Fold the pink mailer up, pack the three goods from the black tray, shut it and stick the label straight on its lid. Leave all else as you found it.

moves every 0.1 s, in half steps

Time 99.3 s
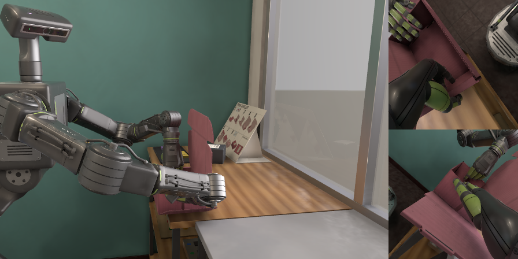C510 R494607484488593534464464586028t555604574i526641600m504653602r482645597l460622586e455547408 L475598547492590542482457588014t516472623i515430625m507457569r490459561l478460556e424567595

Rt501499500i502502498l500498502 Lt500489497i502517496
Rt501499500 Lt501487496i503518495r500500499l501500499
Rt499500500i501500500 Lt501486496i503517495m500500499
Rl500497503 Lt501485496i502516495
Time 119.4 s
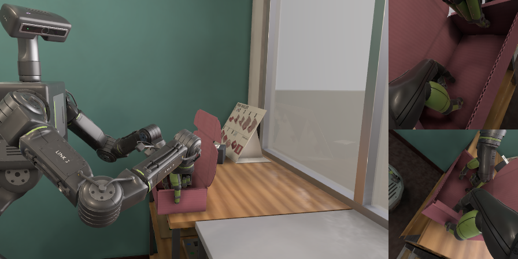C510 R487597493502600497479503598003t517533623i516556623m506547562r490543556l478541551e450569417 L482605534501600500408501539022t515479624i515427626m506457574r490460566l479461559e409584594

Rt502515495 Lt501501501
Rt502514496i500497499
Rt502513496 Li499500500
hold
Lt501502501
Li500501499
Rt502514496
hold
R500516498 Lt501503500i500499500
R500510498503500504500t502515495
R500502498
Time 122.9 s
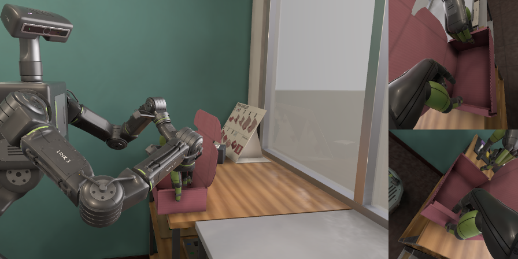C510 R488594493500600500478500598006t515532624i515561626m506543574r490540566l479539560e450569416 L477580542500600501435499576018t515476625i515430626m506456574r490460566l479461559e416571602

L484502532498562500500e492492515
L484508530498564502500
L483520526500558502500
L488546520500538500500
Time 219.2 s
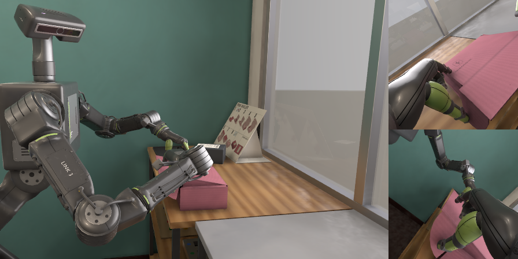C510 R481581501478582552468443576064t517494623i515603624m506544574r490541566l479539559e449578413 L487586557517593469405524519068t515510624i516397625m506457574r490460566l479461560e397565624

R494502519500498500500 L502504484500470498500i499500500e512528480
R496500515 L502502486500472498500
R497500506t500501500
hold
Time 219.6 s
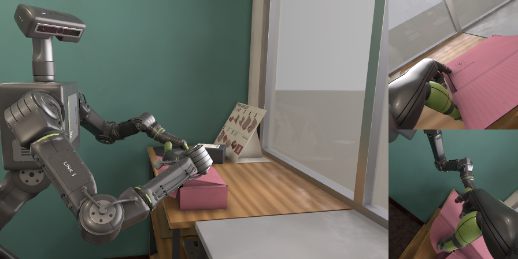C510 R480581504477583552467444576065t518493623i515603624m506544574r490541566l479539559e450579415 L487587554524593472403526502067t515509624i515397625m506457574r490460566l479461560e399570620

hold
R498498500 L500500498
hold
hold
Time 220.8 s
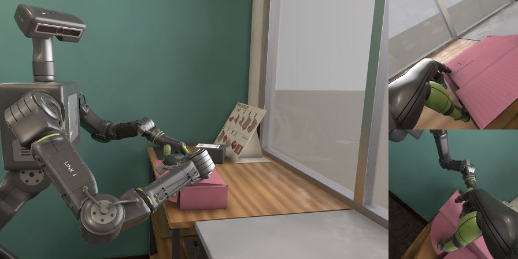C510 R480585503476584549463445575064t517494623i515603624m506544574r490541566l479539559e451579416 L487589555529591469406533509068t516509624i515396624m506457574r490460566l479461560e393569622

R495498511 L499500492500488500500
R497498508 L499500494500490502500t500500499i500503501
R497498504 L499500496500494502500i500503501
Li500504501
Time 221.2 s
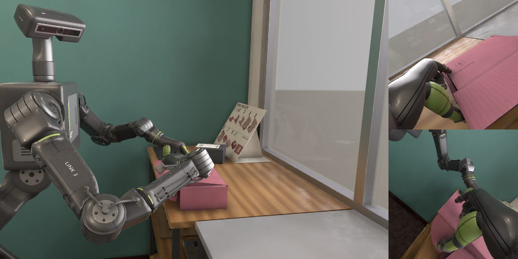C510 R480585504476584549463445575064t517494623i515603624m506544574r490541566l479539559e451579417 L487589555530591471406533504067t515509623i515397625m506457574r490460566l479461560e394572620

R498498500 L500500498500498500500
Rt499501500 Li500503501
Lt502498501
Lt502497501
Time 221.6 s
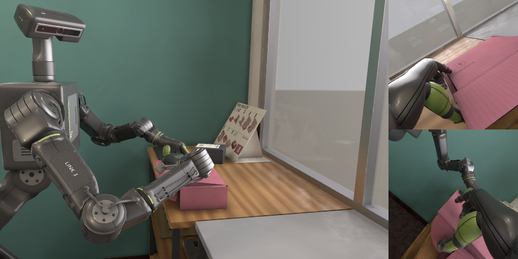C510 R480585504476584549463445575064t517494623i515603624m506544574r490541566l479539559e451579417 L487589554531591471406533503067t515509623i515397625m506457574r490460566l479461560e394573620

Lt502496501
Lt502496501
hold
hold
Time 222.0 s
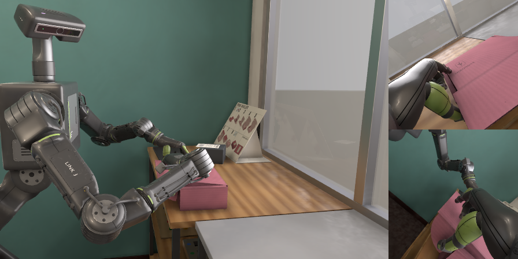C510 R480585504476584549463445575064t517494623i515603624m506544574r490541566l479539559e451579417 L487589554531591471406533503065t515507624i515397625m506457574r490460566l479461560e394573620

hold
hold
hold
hold
Lt502499500
hold
Rt499501500
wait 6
Rt498501500
hold
hold
hold
hold
hold
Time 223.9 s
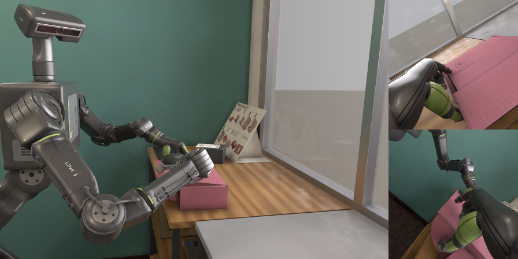C510 R480585504476584549463445575064t516494623i515603624m506544574r490541566l479539559e451579417 L487589554531591471406533503065t516507624i515397625m506457574r490460566l479461560e394573620

R499498496 L498500500500504502500
R499500494500498500500 L498500502500506500500
R499506496498496498500 L498506502500504498500
R500514500496496499500 L496512501499502494500t501499500
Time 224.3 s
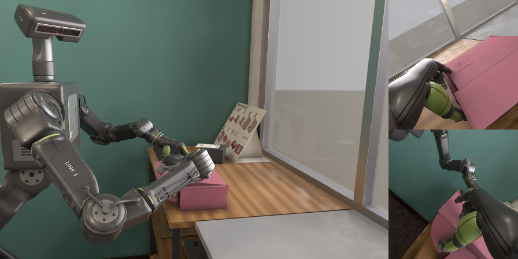C510 R480586504475584548461446575064t516495623i515603624m506544574r490541566l479539559e451579417 L487590555532590470406535506065t516507624i515397625m506457574r490460566l479461560e393572621

R498518500496496499500 L496516499501502492500
R498518500496494497500 L498516498501502490500t500499500
R498518502496494497500t500500501 L498516498499502490500
R498516502496494499500 L498516498499500492500
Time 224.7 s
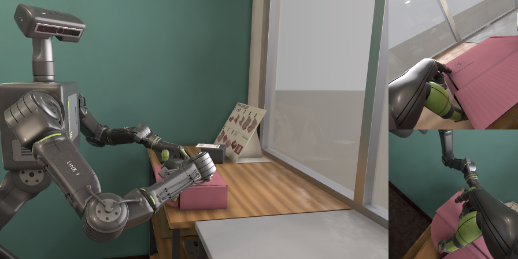C510 R480591504475586544457450575065t515494623i515603624m506544574r490541566l479539559e452579418 L487593555539587469410542506064t515506623i515396624m506457574r490460566l479461560e389574620

R498510500498496498500t500501500
L498504498
R498500498t500501500
Li499504501
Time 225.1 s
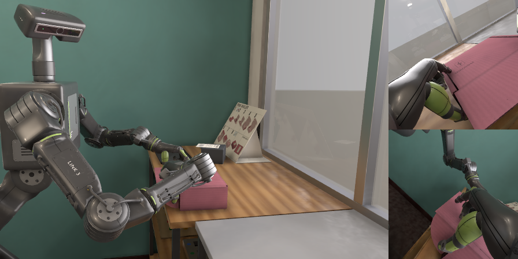C510 R480592504475587543456450575065t515493623i515603624m506544574r490541566l479539559e452579419 L487594555540586469410544506064t515506623i515396624m506457574r490460566l479461560e387575619

Rt501501500
Li500505501
Rt501501500 Lt502500500
hold
Li500506502
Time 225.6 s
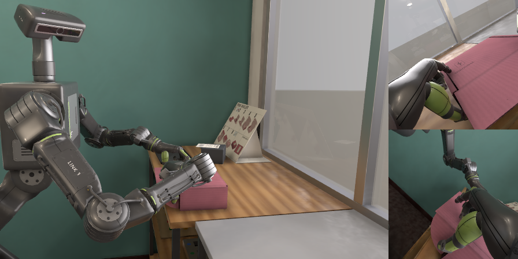C510 R480592504475587543456450575065t516494623i515603624m506544574r490541566l479539559e452579419 L487594555540586469410543506064t515506623i515396624m506457574r490460566l479461560e387575619

Lt502499500
hold
Lt501500500
Li499507502
hold
hold
Li500507502
hold
hold
hold
Lt502500500
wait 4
Li500507502
hold
hold
hold
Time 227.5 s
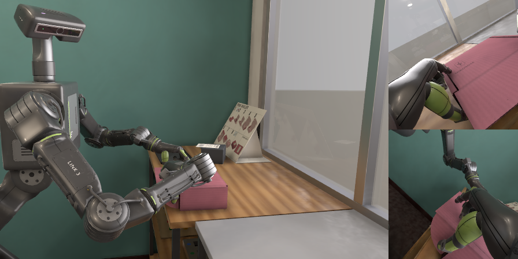C510 R480592504475587543456450575065t516494623i515603624m506544574r490541566l479539559e452579419 L487593555540586469410544506064t516506623i515397625m506457574r490460566l479461560e387575619

R498500500498500498500 L498504500500504502500
R498500502496500497500
R501502504493496495500 L498504500500504502500
R503506504489492493500 L500506500t501499500
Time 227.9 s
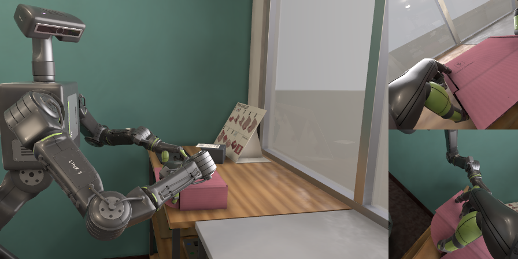C510 R480593504476589538453455576065t517494623i515603624m506544574r490541566l479539559e453579419 L487594555540586468411544509064t516506623i515397625m506457574r490460566l479461560e387574620

R503508504489492491500 L502506500500500500500
R503510504489492493500 L504506499500500500500
R503506504493494495500 L502506500t501500500
R500504502i500498501
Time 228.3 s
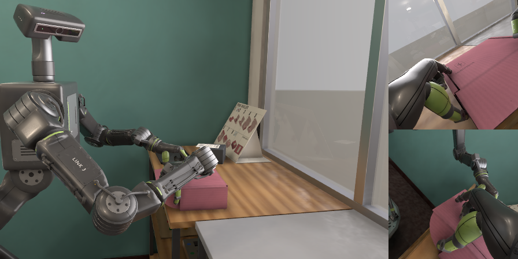C510 R481594505478592532448461576066t518493623i515605624m506544574r490541566l479539559e456577422 L488594555541585468412546509063t515505623i515398625m506457574r490460566l479461560e387574620

Ri500497501
Li500505501
R498504502498500500500t498501500i500496501
Lt503500500i500504501
hold
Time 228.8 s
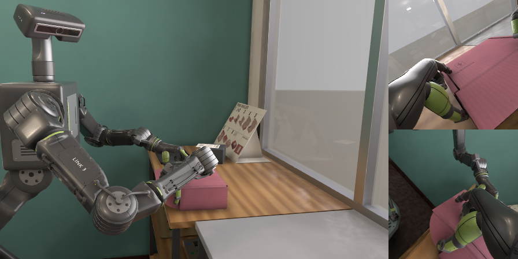C510 R481594505478592532448461576066t518493623i515604624m506544574r490541566l479539559e456577422 L488594555541585468412546509063t515505623i516398625m506457574r490460566l479461560e387574620

R498504502496502497500t497502500i500496501
R497506506487508490500 L500506498501498506500
R497508506484508488500i500495501 L502508498501498508500i499504501
R499508506
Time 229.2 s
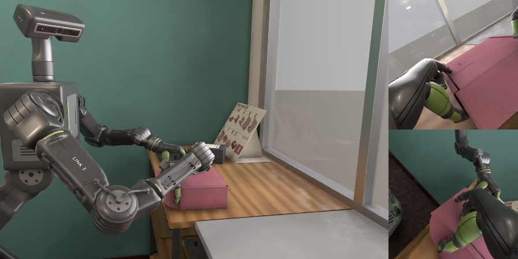C510 R480594505484595527449469580065t515493623i516603624m506544574r490541566l479539559e457576421 L488594555540586469411545508063t515505623i516398625m506457574r490460566l479461560e388574620

R499508504496502499500i499494502 Lt504501500
Ri499493502
Ri499491502
Ri499490502
Ri499490502
Ri499489503
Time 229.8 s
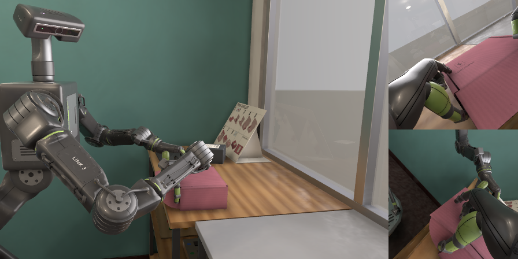C510 R480594505484595526449469580065t515493623i516601625m506544574r490541566l479539559e457576421 L488594555540586469411545509063t515505623i515397625m506457574r490460566l479461560e388574620

Ri499488503
Rt500502501i499487503 Li499504500
Ri499488502
Li499505501
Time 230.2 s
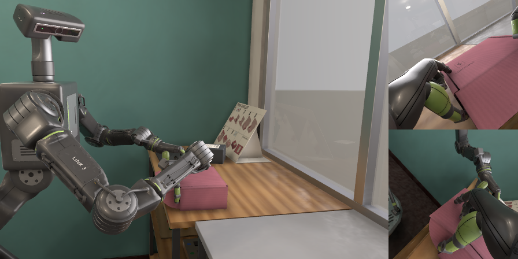C510 R480594505484595527449469580065t515491623i516599626m506544574r490541566l479539559e457576421 L488594555540586469411545509063t515505623i516397624m506457574r490460566l479461560e388574620

Rt501504501 Li499507502
Ri498490502 Li499509502
L500508500i499511502
Li499512503
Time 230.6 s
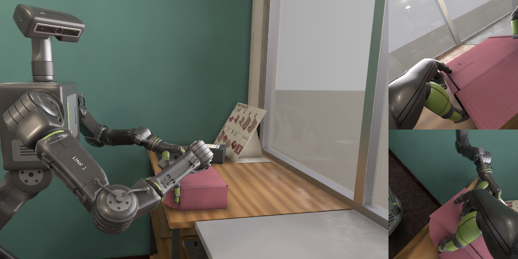C510 R480594505484595526449469580065t515492623i515599626m506544574r490541566l479539559e457576421 L488594555540586469411545509063t515505623i516398624m506457574r490460566l479461560e388574620

Rt501503500 Li499513503
Li499513503
Ri499490501
Rt501503501i499491501
hold
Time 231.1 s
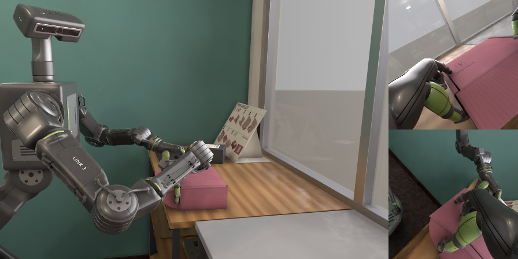C510 R480594505484595526449469580065t516492623i515599625m506544574r490541566l479539559e457576421 L488593555540586469411545509063t515506623i515399625m506457574r490460566l479461560e388574620

Rt501504501
Rt501504501 Li498512502
Rt501503500i499490502
Ri499489502
hold
Li499512502
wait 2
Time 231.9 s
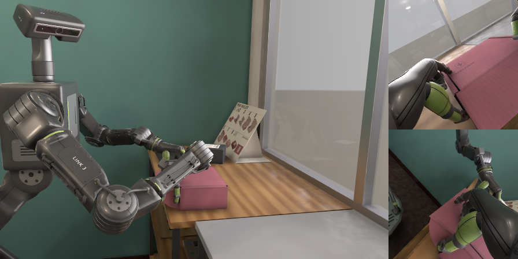C510 R480594505484595526449469580064t517492623i515600625m506544574r490541566l479539559e457576421 L488593555540586469411545509063t515506623i515399625m506457574r490460566l479461560e388574620

R500504498494508489500 L500508502500504514500
R495500493493514479500 L501506506501512522500
R495500491493516475500 L501506510503514524500
R496500488493516475500t499500501 L501508510503512524500t499501501
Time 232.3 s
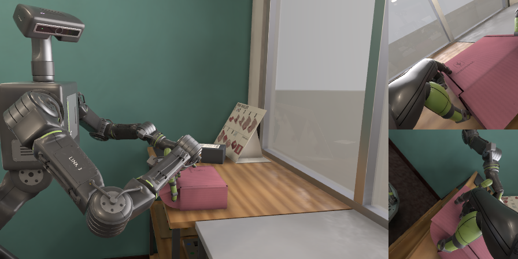C510 R479593504500597524452479585062t517494623i514599625m506544574r490541566l479539559e455575417 L488592556529590466408536517063t519506623i515399625m506457574r490460566l479461560e392567623

R497504490491518475500t499497501 L499510508502506518500t497503501
R497506492489520475500t498497501
R497508494490520473500t499498500
R499512494490520473500e491494477 L500516502503500508500t499500500
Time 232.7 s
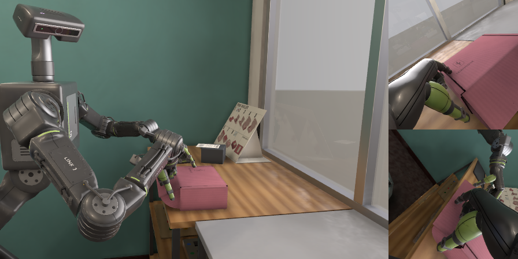C510 R478594504521596517462492592066t515491624i514600625m506544574r490541566l479539559e452575412 L488592557525591466408533519067t516509624i515399625m506457574r490460566l479461560e394565625

R499514494490520473500e489498481
R501514496492522471500
R498516498494520472500i502491502
R499516496495518474500i502491502 L498516502
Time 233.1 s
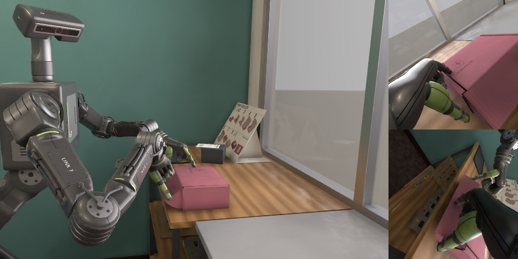C510 R478595503540591510473501596065t515491624i514597626m506544574r490541566l479539559e449575409 L488592557525591466408533519067t515509624i515399625m506457574r490460566l479461560e394565625

R503512496496512482500i502491502
L500516502
Ri502491502
hold
R507508495496502503500 Li500513503
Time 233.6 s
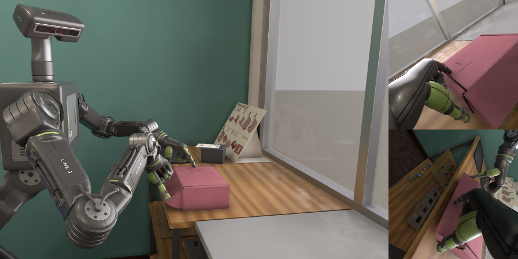C510 R478595503547588508477503597065t515491624i515597626m506544574r490541566l479539559e448577409 L488592557525591466408533520067t515509624i515399625m506457574r490460566l479461560e394565625

R509506495498494512500
R511502494497486525500
R512496496498484531500i502494501
R510494499500484528500 Li499512502
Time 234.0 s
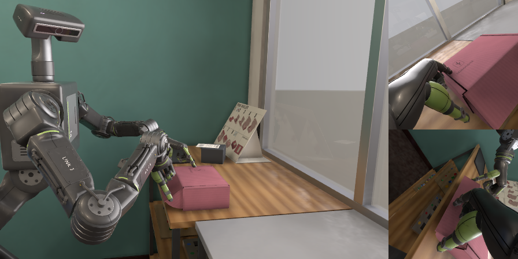C510 R478595503535593511470500595063t515491624i516593627m506544574r490541566l479539559e451574409 L488592557525591466408533519066t515509624i516400625m506457574r490460566l479461560e394565625

R508496499500490518500i501498500
Ri499500500
hold
Ri499501500
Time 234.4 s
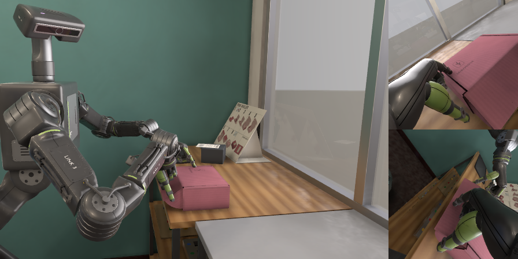C510 R479595503524596514464496593062t515491624i517592627m506544574r490541566l479539559e452573410 L488592557525591466408533519066t515509624i516400625m506457574r490460566l479461560e394565625

Ri499501499
Ri499502499
L498506500
Ri499502500 L500464500
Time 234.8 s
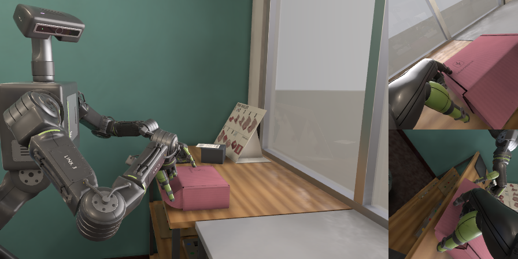C510 R479594503524596513465496593063t515491624i516594626m506544574r490541566l479539559e452573410 L488591557525591467407532519066t515509624i515400625m506457574r490460566l479461560e394565625

Ri499501500 L507424493505506505500
L529420474512526502500i500499500
Ri499500500 L549444455520544499500i500489498
R500500498 L557468446524550497500i501488498
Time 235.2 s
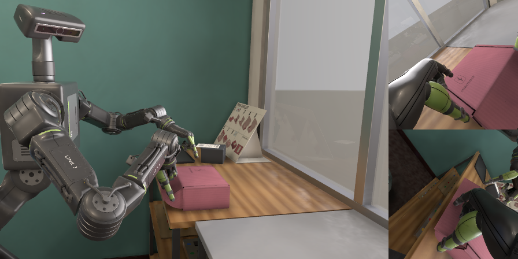C510 R479594503524596513465496593064t515491624i515595626m506544574r490541566l479539559e452573410 L494578552518594471412528539063t515509624i515406627m506457574r490460566l479461560e408560623

L559484444524552497500i501491498
L557490444524552499500i500496499
Ri499500500 L557490444526554497500
L557492444526554495500
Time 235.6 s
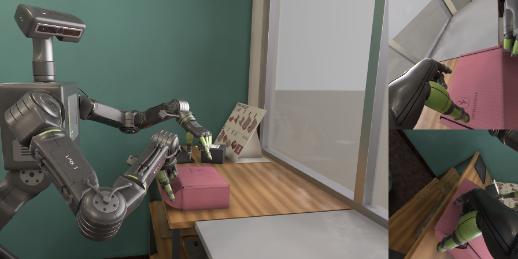C510 R479595503524596513465496593064t515491624i515595626m506544574r490541566l479539559e452573410 L506576540510598484436519575067t515509624i515397625m506457574r490460566l479461560e430555610

L557494444526552495500
Ri500501499 L559494446526552497500
L562500451524548497500
Ri500502499 L567516471516534496500
